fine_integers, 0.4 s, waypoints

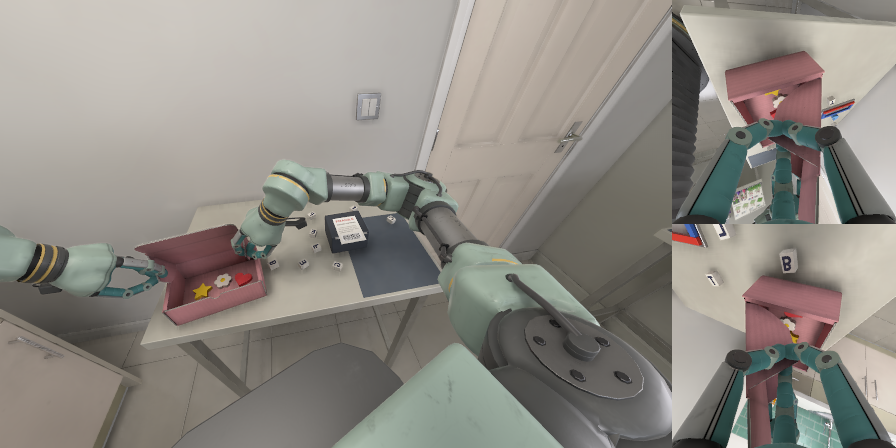R 522 -59 998, 37 42 -83, -82 57 -9, 1, tips 0 -5 145, 5 4 145, -11 8 149. L 557 141 997, 21 -52 -83, 97 25 9, 1, tips 0 4 145, 4 -5 145, -12 -8 149. Base. Camera 96 -44 1411, 63 -40 -66, -53 -85 0
52152,-5884,99770,-12233,22598,2633,83,0,-491,14466,482,418,14546,-1127,823,14881,55661,14126,99694,16186,20266,-3966,74,0,435,14495,449,-480,14511,-1187,-775,14908,0,0,0

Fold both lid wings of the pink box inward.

51081,-5534,97777,-12328,22012,2406,970,0,859,13663,-1343,-697,13212,1324,-783,13143,54588,14087,97507,16171,19632,-3834,1002,0,-1015,13717,-1250,699,13207,1247,696,13227,-3,1,-4
